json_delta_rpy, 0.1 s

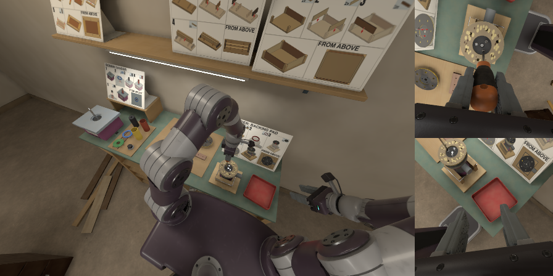R 325 -247 376, 33 47 -82, 81 -58 -1, 50. L 400 81 326, 1 0 -100, -100 -8 -1, 33. Base. Camera 10 30 977, 55 25 -80, 42 -91 0

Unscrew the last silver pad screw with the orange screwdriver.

{"left": {"position": {"x": -0.1, "y": 0.5, "z": 1.6}, "rotation": {"roll": 0.0, "pitch": 0.0, "yaw": -8.1}, "grip": 0.00}}
